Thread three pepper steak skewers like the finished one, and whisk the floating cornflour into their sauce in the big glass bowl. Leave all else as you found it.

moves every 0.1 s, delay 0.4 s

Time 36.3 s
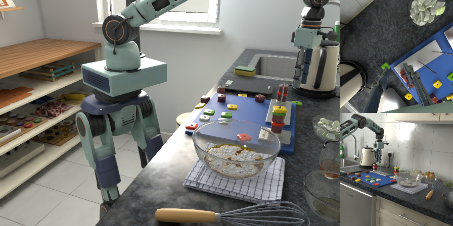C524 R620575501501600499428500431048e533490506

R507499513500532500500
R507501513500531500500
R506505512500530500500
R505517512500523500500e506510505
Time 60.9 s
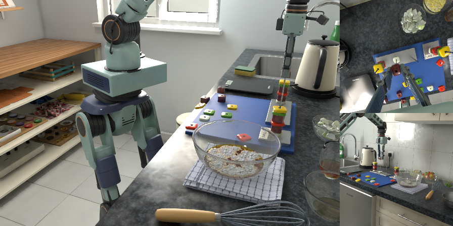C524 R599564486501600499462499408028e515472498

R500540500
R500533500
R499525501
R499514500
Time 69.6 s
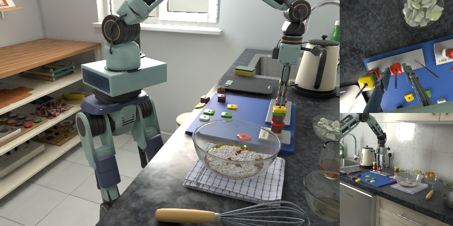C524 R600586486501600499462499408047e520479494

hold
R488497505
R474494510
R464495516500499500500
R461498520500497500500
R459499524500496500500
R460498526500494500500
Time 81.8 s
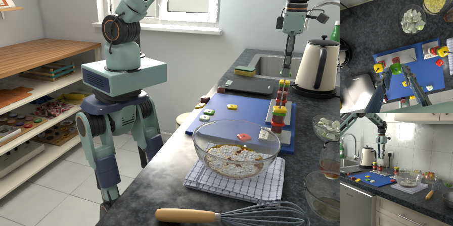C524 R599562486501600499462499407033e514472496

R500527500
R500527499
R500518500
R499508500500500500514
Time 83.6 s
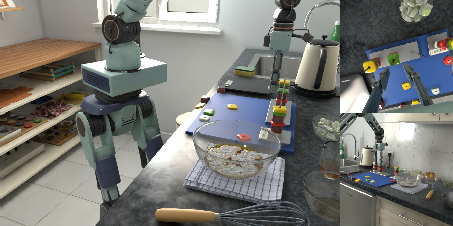C524 R590577490501600499463500407047e511469496

R466515508501493501500
R475516506501495500500
R486512503500497501500
R495506502500499501500
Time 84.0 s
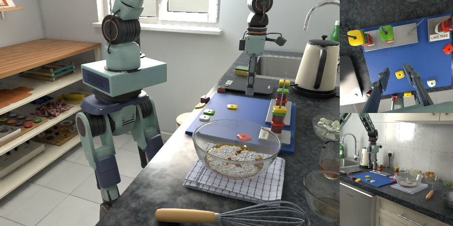C524 R574581494501600499471499404047e499461499

R499503501
hold
hold
hold
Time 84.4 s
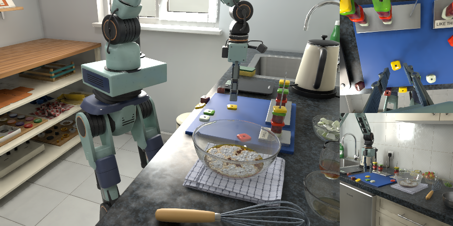C524 R560588498501600499480499402047e495458501

R500510500500499500500e505505494
R500520500e511509491
R500522500
R500519501
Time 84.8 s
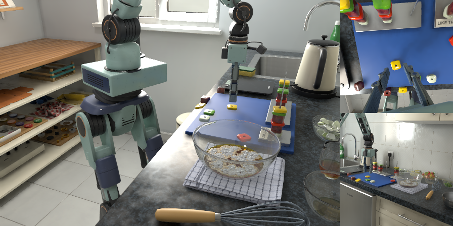C524 R560588498501600499480499402047e496458500

R500511501
hold
hold
R500500499500500500483
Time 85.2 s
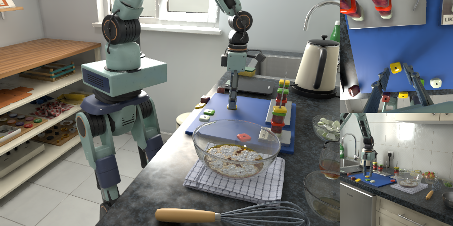C524 R560596498501600499481499402047e499461498

hold
hold
hold
hold
hold
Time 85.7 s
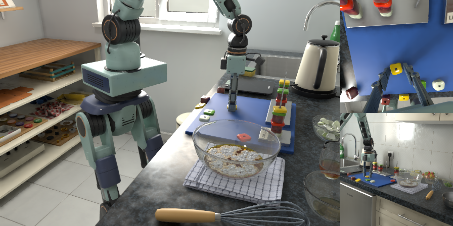C524 R560598498501600499481499402047e501462497

R500498500
R502485500
R505470499
R514462496500502500500
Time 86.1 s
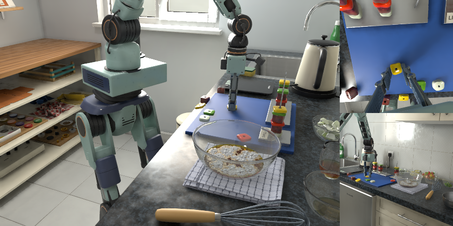C524 R560598498501600499481499402033e501462497

R525462493500505500500
R532463490500506500500
R533465490500505500500
R535465491500505500500
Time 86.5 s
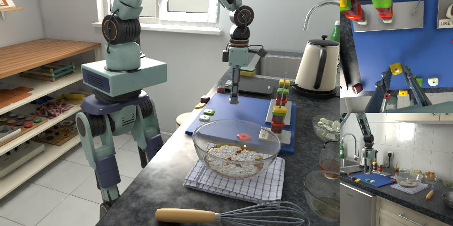C524 R562589497501600499481499402033e497460499

R536466490500506500500
R537472489500506500500
R539478488500506500500
R540489488500505500500
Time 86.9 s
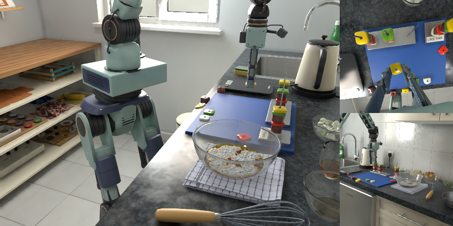C524 R575572493501600499473499404033e497460500

R536499490500504500500
R521504494
R507504498
R500503500
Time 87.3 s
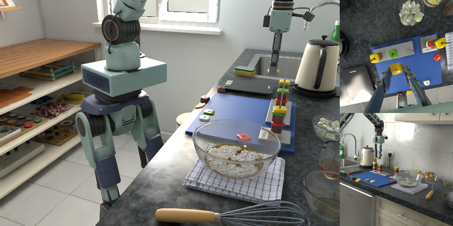C524 R592560488501600499464500407033e506465498

hold
R500502500
hold
hold
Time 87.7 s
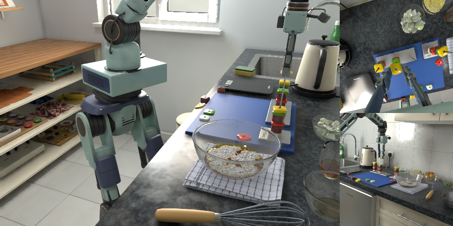C524 R599561486500600500462500408033e514473496

hold
R500505500
R500511500
R500516500
R500518500
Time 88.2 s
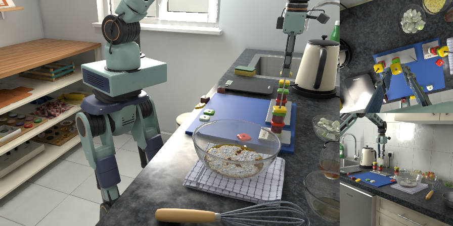C524 R599562486501600499462500408033e514472496

R500522500
R500523500
R500516500
R500507501500500500515
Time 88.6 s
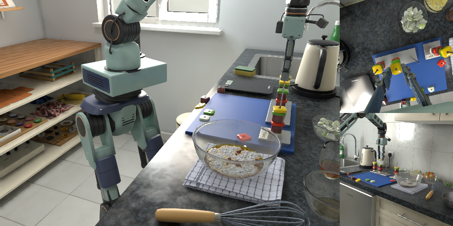C524 R599566486501600499462500408033e515473496

hold
R500501500
hold
hold
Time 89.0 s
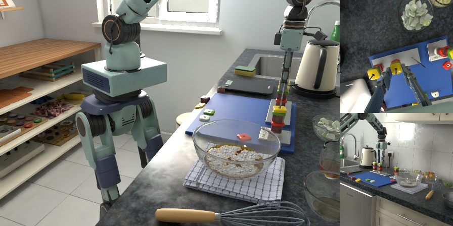C524 R599575486500600499462500408033e517476495

hold
R486497506e487488499
R470495510e476477502
R458497507e469473504
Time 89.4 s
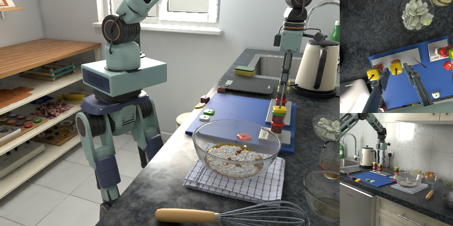C524 R599576486500600499462500408048e517476495

R453502501500499500500
R452507492500498500500
R452508486
R452509483501499501500
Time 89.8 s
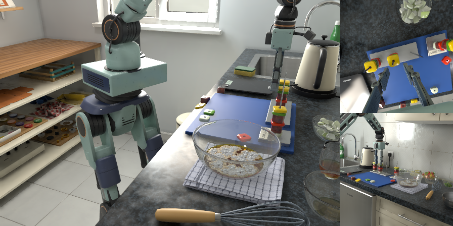C524 R591574489501600499462500408048e512471495

R452509483500498501500
R452509484500498501500
R452509484500498501500
R453509483500498501500
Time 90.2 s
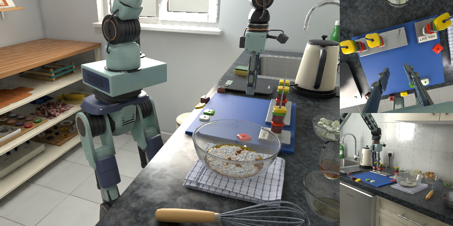C524 R569577485502600499464500407048e497461497

R454510484
R461513486500499500500
R470514489
R483511494500499501500
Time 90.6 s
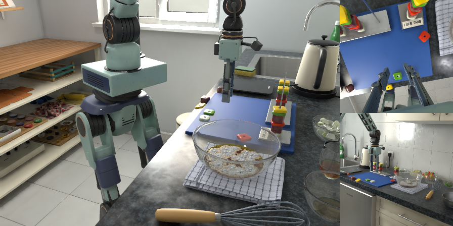C524 R548582478501600499467500406048e485455498

R494506498
R499502499
hold
R500500500
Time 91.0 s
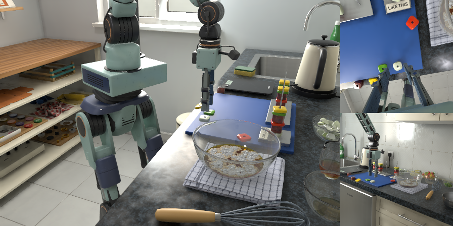C524 R532587473502600499468500405048e478453499

hold
hold
hold
R500510501500502500500
R500520501500503500500
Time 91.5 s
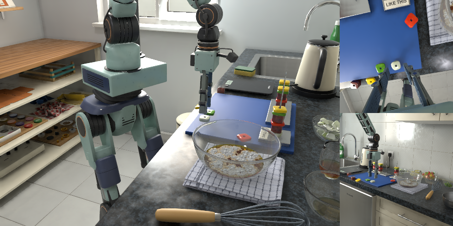C524 R531588472501600499469500405048e478453498

R501522500
R500519500
R499511500
R500503500
hold
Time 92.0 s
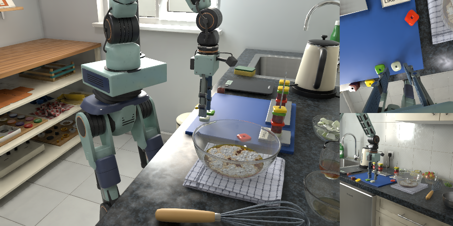C524 R531593473501600499466500406048e481455495

R500500500500500500481
R500500500
hold
hold
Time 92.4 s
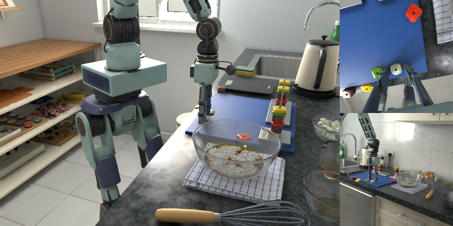C524 R532598473501600499466500406048e484457492

hold
hold
R501498500
R503484500
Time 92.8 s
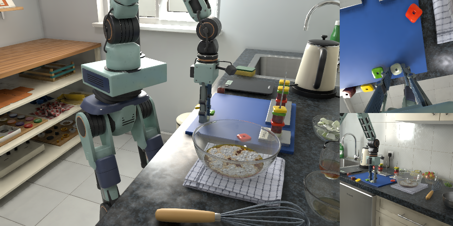C524 R532598472501600499466500406033e484457492

R507468499
R521464499
R536468499500501500500
R544472498
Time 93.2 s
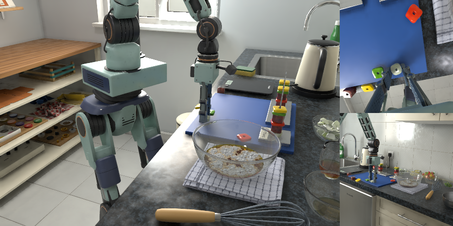C524 R532597473501600499466500406032e484457493

R546473498e514507492
R545473498500501500500
R545473497
R546473498500501500500
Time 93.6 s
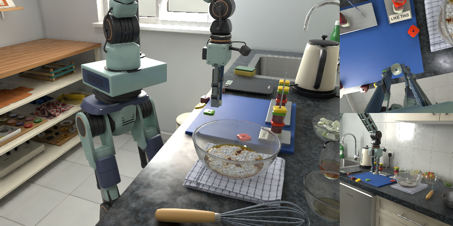C524 R543582472501600499465499406032e481454498

R546475498
R547478497500501499500
R547484497
R546492498500501499500
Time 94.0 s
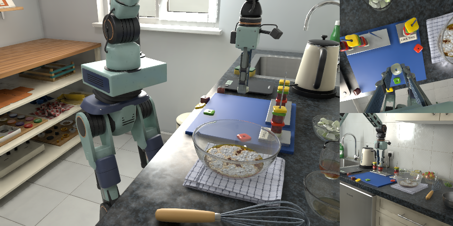C524 R563569471500600499464499407032e488457495

R540500498
R524503498
R507503499
R500502500
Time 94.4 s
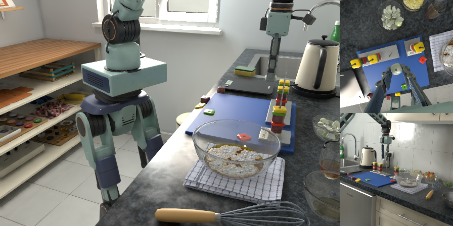C524 R584560469500600499463500407032e500465491

R499502500
hold
R500500500
hold
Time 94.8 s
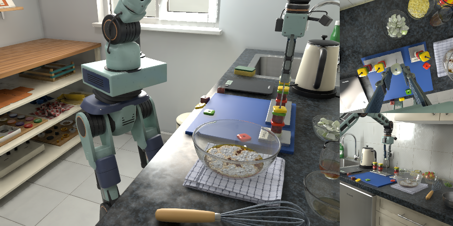C524 R592561469500600499462500407032e509472489

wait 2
R500505500
R500511500
R500516500
R500520500
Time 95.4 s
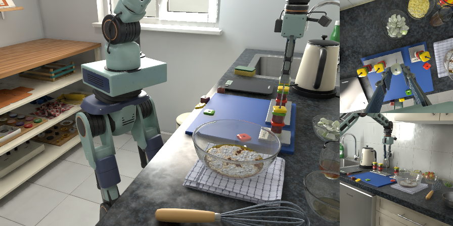C524 R592562469501600499462500407032e509471489

R500530500
R500540500
R500543500
R499542500e509515491
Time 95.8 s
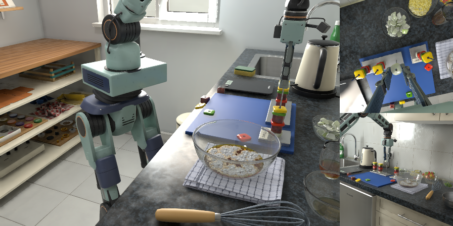C524 R592567469501600499462500407032e510472489

R499536501
R500527500
R501515500
R500507500500501500516
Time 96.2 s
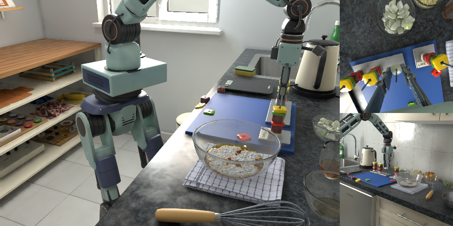C524 R592584469501600499462500407032e513477487

hold
R499501499500500500500
hold
hold
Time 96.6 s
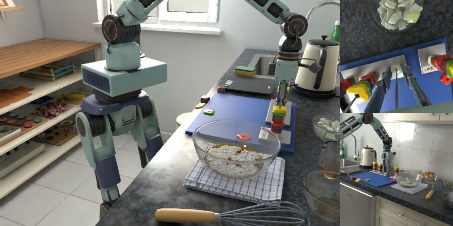C524 R592595469501600499462500407032e517482484

R500501500
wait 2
R486492505
R472483511500500500490
R463478519500501500489
R459481527500502500500
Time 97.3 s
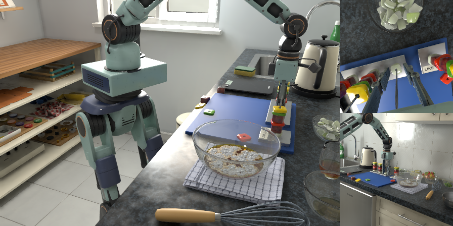C524 R592595469501600499462500408047e517482484

R460488534500504500500
R461495538500505501500
R461498540501505501500
R461499539501506501500
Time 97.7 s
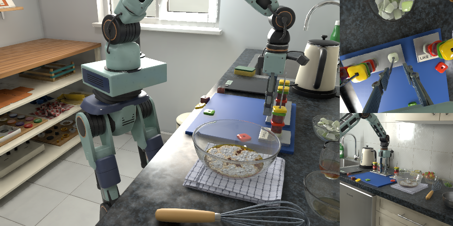C524 R582589474501600499461500408041e508472488

R462499539500506501500
R462499540500505501500
R462498539501505501500
R463499538501505501500
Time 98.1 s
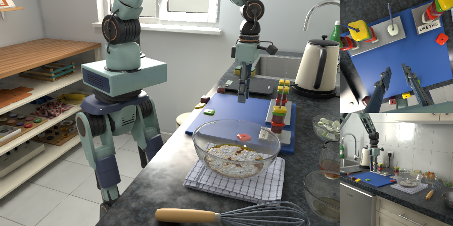C524 R565586490502600499455500411037e497459499

R467504534501505501500
R474508527501504501500
R486508515
R495505505
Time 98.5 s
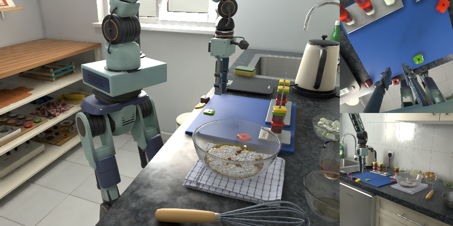C524 R548585508502600499448500415037e486452511

R499503501
R500501500
hold
hold
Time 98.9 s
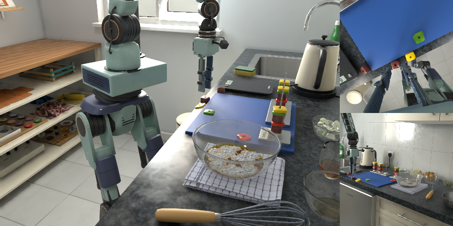C524 R537588520501600499443500418037e481449517

R500511500
R500523500
R501527500e525511488
R501523500e523510491
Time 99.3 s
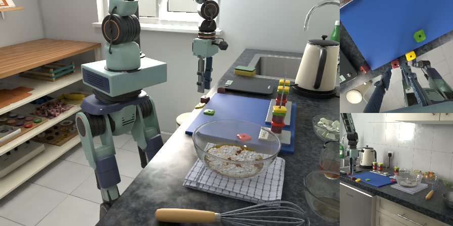C524 R536588520501600499443500418037e482449517

R500513500e513506496
R500504500e504502499
hold
R499500500500501500489
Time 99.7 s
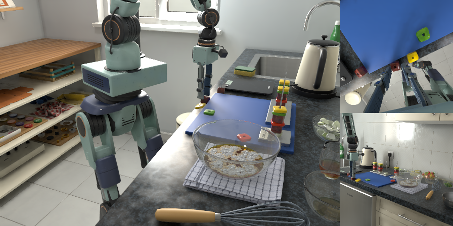C524 R537596520500600500443500418037e489453513

hold
hold
hold
R501497500
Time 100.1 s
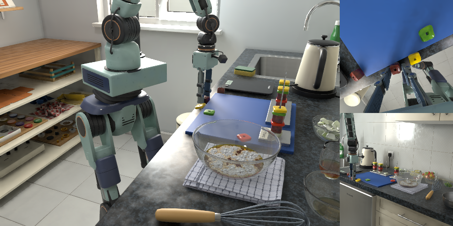C524 R537600520501600500443500418037e493454512

R502482499
R504467496
R515463486500498500500
R527468476500496500500
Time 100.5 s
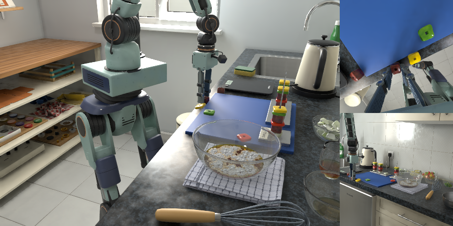C524 R536600520501600500442500418028e493454512

R536473470500495500500
R537476468500496500500
R537476467500496500500
R536477467500496500500
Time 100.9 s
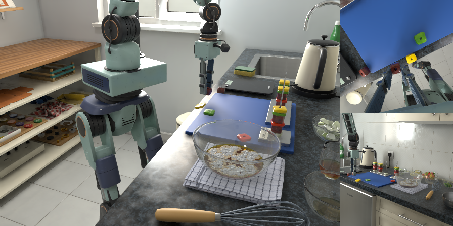C524 R539588517501600499443500418028e484450514

R537477467499495500500
R537477467499495500500
R537476467500496499500
R536477467500496499500
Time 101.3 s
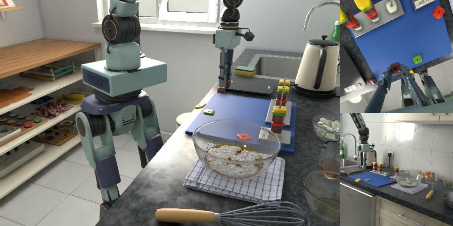C524 R555576503501600500449500414028e486452508

R538480466499496499500
R538486468499496499500
R537493469500496500500e526526479
R530500472500497500500e524526481
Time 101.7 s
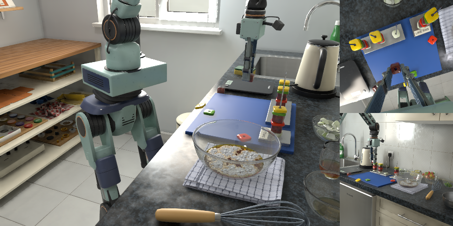C524 R571566489500600500455500411028e493457501

R519503482
R506503496
R500502501
R500502501499500499500
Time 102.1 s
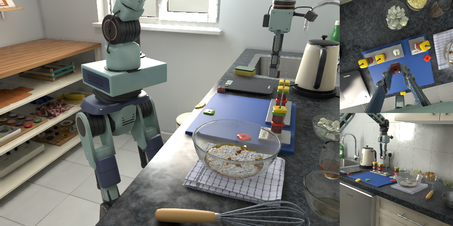C524 R587559474500600500461500408028e504467492

hold
hold
hold
hold
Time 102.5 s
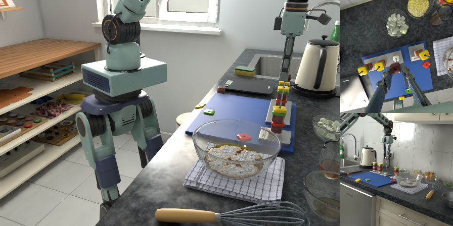C524 R591560469500600500462500408028e508471489

R498504500
R497509500
R498513500
R499517500
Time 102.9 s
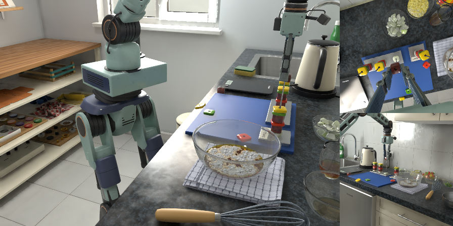C524 R592561469501600499462499408028e508471489

R500526500
R500535500
R500541500
R500540501
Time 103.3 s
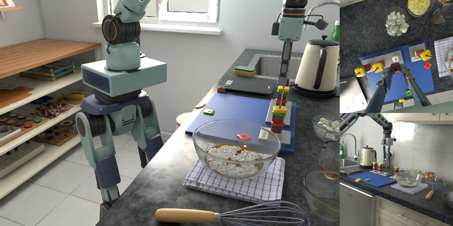C524 R591565469501600499462499408028e508471489

R499534501
R499526500
R500515500
R500506500500500500519
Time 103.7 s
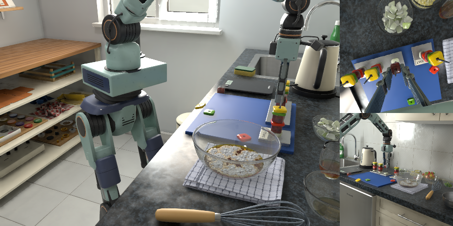C524 R591581469500600499462499408028e511475487

hold
R500500500
hold
R500500500
